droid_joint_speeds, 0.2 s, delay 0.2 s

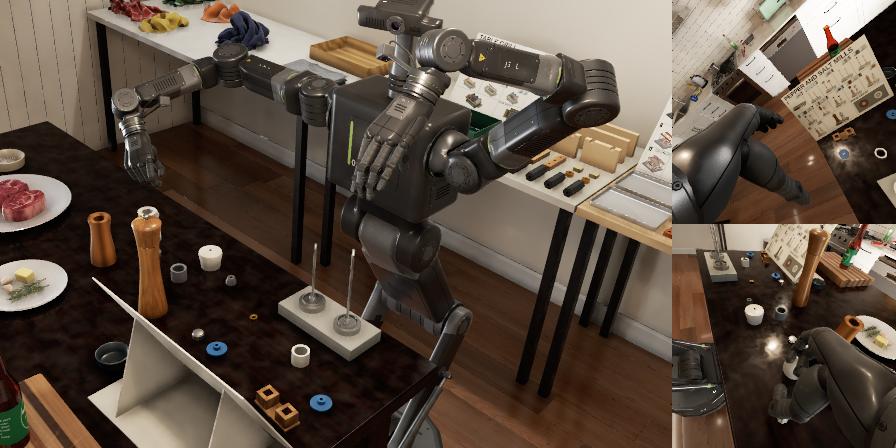R joints 78 93 -92 79 139 -81 -62, 292 -503 119, -30 31 -90, 69 72 1, 19, tips 17 23 106, 17 71 108, 7 43 74, -10 40 67, -21 39 59. L joints -4 136 37 100 121 -73 35, 397 276 492, 0 0 -100, -100 0 0, 96, tips 15 12 123, 21 -106 124, 4 -106 125, -13 -107 122, -28 -104 102. Torso joints 379. Base. Camera 1269 932 1056, -65 -56 -52, -68 73 7

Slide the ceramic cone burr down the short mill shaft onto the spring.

[-0.39, -0.30, -0.20, -0.55, 0.27, 0.14, -0.60, 0.80, 0.000, 0.000, 0.000, 0.000, 0.000, 0.000, 0.000, 0.000, 0.000, 0.000, 0.000, 0.000, 0.000, 0.000, 0.000, 0.00, -0.01, 0.00, 0.00, 0.00, 0.00, 0.00, 0.00, 0.000, 0.000, 0.000, 0.000, 0.000, 0.000, 0.000, 0.000, 0.000, 0.000, 0.000, 0.000, 0.000, 0.000, 0.000, 0.000, 0.000, 0.000, 0.00]
